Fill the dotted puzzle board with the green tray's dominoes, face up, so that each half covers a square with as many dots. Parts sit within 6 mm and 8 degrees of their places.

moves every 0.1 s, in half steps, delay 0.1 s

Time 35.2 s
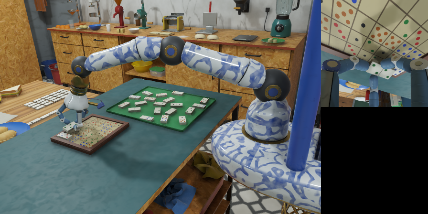C525 R411622492468595505454489412027t500480631i520510632m480510632e510550480

R499510497
Rt500498501i497500499m503500499
R501502498t500495501i500502500m499502500
Rt500493501i503503500m497503500
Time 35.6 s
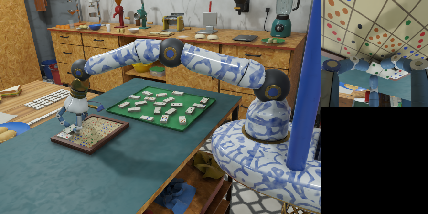C525 R410624492468595505454489412027t500480631i520510632m480510632e510551480

Rt500495501i503504500m496504500
hold
Rm499501500
Ri501500500
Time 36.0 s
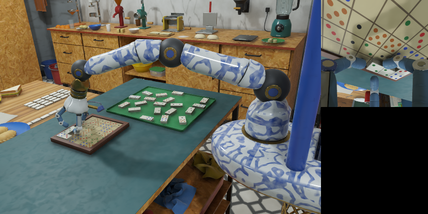C525 R410624491468595505454489412038t500473632i523514632m477514632e510551480

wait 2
R500492500
R502484501
R505472504
R513464511499502497500
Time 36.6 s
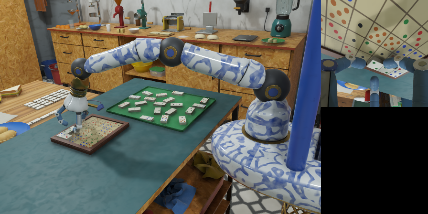C525 R411622491468595505454489412038t500473633i524513632m477514632e510550479

R534470525497504495500
R556482541495508494500
R577488554494510492500
R593490565495512490500
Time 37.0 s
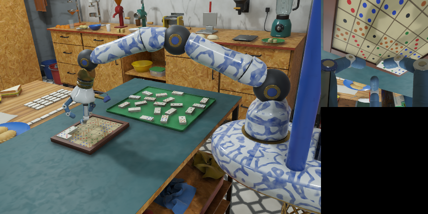C525 R419617498471596504450488414038t500473633i524513632m477514632e515541483

R601496572495512488500
R602500574496514486500e548450528
R602502574496514486500
R603502572496512486500
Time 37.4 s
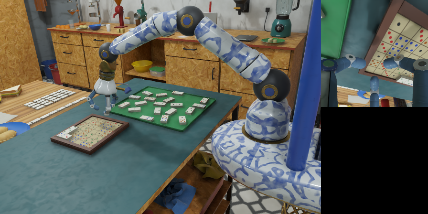C525 R440617513479598503441490420038t500473633i524513632m477514632e526528490

R602502574496514486500
R601502574496514486500
R601502572495514488500
R603504572495514488500
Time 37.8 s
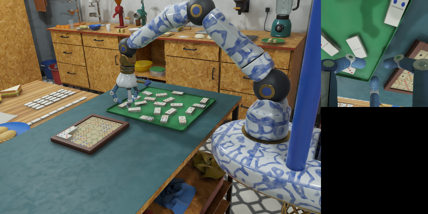C525 R462617529488599502433493426038t500473633i524513632m477514632e536521496

R601506572498512487500
R595510570498512487500
R582514559497512489500
R565516546499510491500
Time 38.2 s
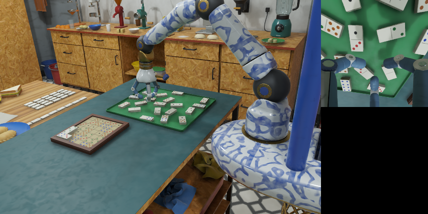C525 R484619544496600500425498433038t500473633i524513632m477514632e544518502

R542516528
R520512515501502496500
R506506506
hold
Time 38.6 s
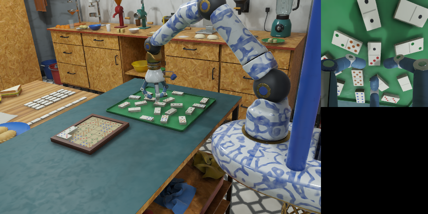C525 R491622550500600500423500436038t500473633i524513632m477514632e546518505

hold
R500510500
R499520497499500502500
R499522497
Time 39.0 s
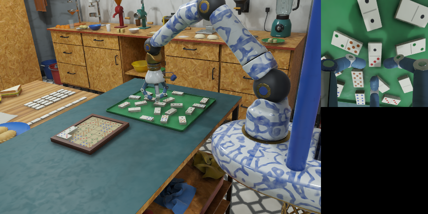C525 R491624550500600500423500436038t500473633i524513632m477514632e546519506

R500518500t500503500i498499500m502499500
R502514501t500505500i496498500m504498500
R500508500
Rt500504500i496498500m504498500
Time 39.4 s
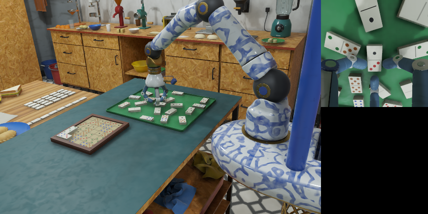C525 R491627550499600500423500436032t500477633i521512632m479512632e545520507

R500500500t500499500i499500500m500499500
Rt500501499i497497498m502498499
Rt500501498i496496497m503498498
Rt500503498i495496497m504498498
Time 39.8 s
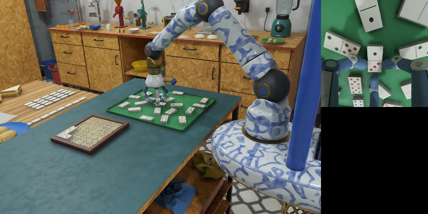C525 R491627550499600500423500436029t500477633i520512632m481510632e545520507

R500500500
Rt500504498
Ri497496498
hold
